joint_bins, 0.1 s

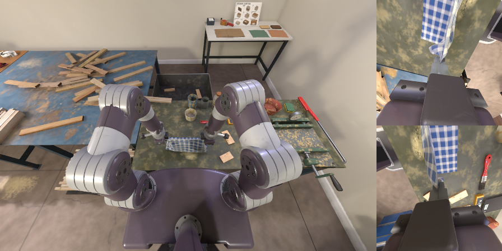R joints -15 13 49 108 -34 3 -42, 356 -116 972, 14 1 -99, 99 2 14, 4. L joints -7 7 57 104 -17 4 -65, 361 158 971, 15 0 -99, -99 -1 -15, 2. Torso joints 831. Base. Head 0 57. Camera 11 0 1694, 54 0 -84, 0 -100 0

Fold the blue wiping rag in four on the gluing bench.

127 125 141 123 127 126 131 0 128 131 132 127 127 126 129 3 128 128 128 128 128 128
